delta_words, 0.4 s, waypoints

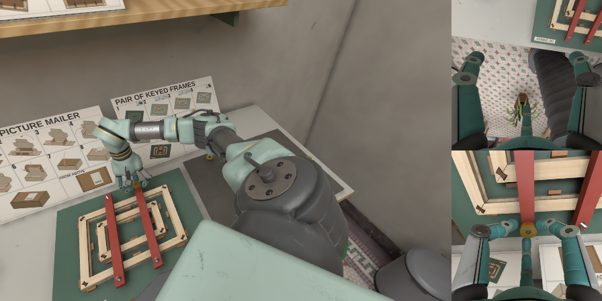R -316 614 456, 0 100 0, -99 0 10, 34, tips 0 -25 146, 21 13 146, -22 12 146. L -415 339 13, 0 100 0, 42 0 91, 142, tips 0 82 147, 71 -41 147, -71 -41 147. Base. Head -65 44. Camera 685, 0 70 71, 100 0 0

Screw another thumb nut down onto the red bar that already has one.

R up 1 tipaway 0 open 6t500498501i503501501m497501500 L right 0 tipaway 0 B500500500
